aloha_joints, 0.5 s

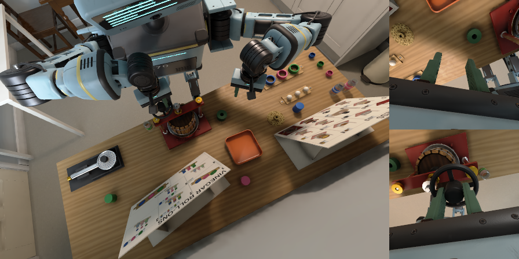R joints 150 24 -94 117 -60 86 75, 358 -53 261, 0 0 -100, 26 -97 0, 31. L joints 129 66 -78 131 109 -103 -140, 362 275 222, 0 -1 -100, -47 -88 0, 45. Torso joints 398. Base. Camera 706 65 851, -36 -1 -93, 19 98 -9
[2.248, 1.144, -1.360, 2.289, 1.897, -1.797, -2.441, 0.41, 2.613, 0.417, -1.640, 2.034, -1.038, 1.495, 1.318, 0.28, 0.398, 0.000, 0.000, 0.000]

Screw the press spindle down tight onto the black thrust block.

[2.248, 1.144, -1.360, 2.290, 1.897, -1.797, -2.440, 0.41, 2.609, 0.255, -1.621, 1.957, -1.034, 1.462, 1.398, 0.00, 0.399, 0.000, 0.000, 0.000]
